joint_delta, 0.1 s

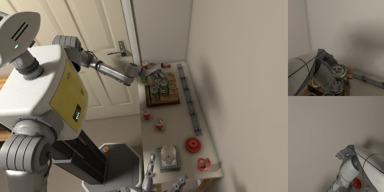R joints -13 35 20 136 -119 49 -83, 476 -256 1266, 54 84 1, 78 -49 -38, 104, tips 9 -10 133, 25 112 135, 7 113 135, -11 113 131. L joints -18 43 -22 116 -20 -37 111, 496 360 978, 52 -41 -75, -74 -66 -14, 47, tips 13 -16 134, 26 -80 135, 6 -79 135, -11 -47 60. Torso joints 925. Base. Camera 464 -420 1894, -8 60 -80, 99 0 -11

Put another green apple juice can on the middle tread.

L499499501498500502500485t501478496i499512498m500511497r500500500 B500500500
